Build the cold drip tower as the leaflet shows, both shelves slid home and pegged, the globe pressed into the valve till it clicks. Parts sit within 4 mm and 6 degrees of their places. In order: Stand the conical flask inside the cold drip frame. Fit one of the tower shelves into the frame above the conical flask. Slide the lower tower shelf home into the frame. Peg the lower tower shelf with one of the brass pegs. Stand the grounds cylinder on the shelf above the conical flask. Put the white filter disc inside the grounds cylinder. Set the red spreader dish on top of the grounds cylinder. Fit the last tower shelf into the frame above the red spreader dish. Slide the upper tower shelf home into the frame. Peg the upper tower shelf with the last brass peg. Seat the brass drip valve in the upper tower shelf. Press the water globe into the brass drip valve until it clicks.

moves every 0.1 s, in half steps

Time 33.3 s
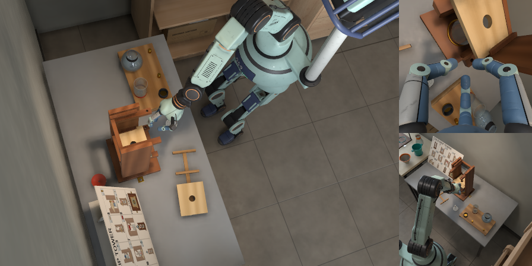C569 R522937407454585473423477559023t500479645i516509644m484509644e587812456

R495504563503486482500t500504499i495497498m505497498
R498508548504490486500t500492504i510506505m490506505
R499512538501492490500
R497510534499492491500
R497514550497488490500
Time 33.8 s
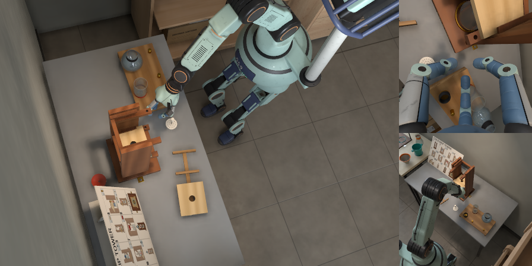C569 R521939420467590470415486551032t500476647i521512647m480512646e584811464

R497520567495484491500
R499524574493482492500
R503528577492482493500
R506530578489482497500
R509532578488482500500
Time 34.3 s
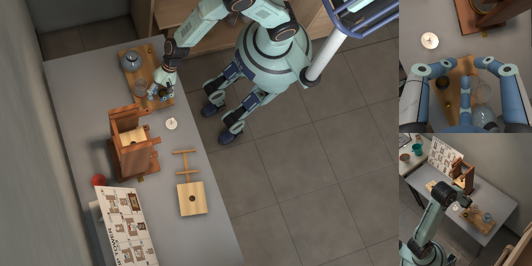C569 R522946440478588458407494537033t500475647i521512647m479512647e576813475

R510532580488484503500
R510532580488484507500
R510530580488486512500
R509526578488486516500
R511524579490486519500
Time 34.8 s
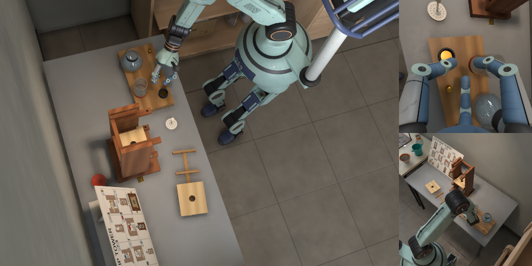C569 R525954461476579444404488525033t500475647i521512647m479512647e565819490

R515522577491488521500
R518522575491488524500
R521522576491488528500
R523520568493490527500
R521516555494494525500
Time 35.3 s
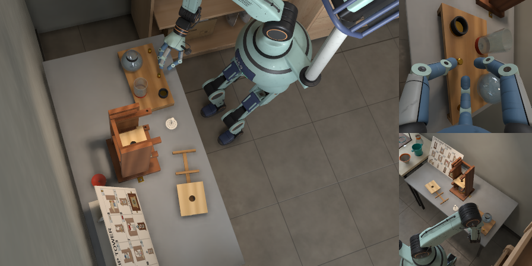C569 R530959481464567435407467518033t500475647i521512647m479512647e558829510

R513510534496496516500
R505504513
R501502502
R500502500500500500500
R500500500
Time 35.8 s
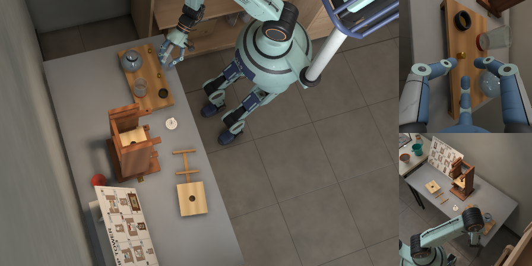C569 R531960484461564434409462517033t500475647i521512647m479512647e557833516

R499500498
R494512485
R484530468
R479536464
R481532467
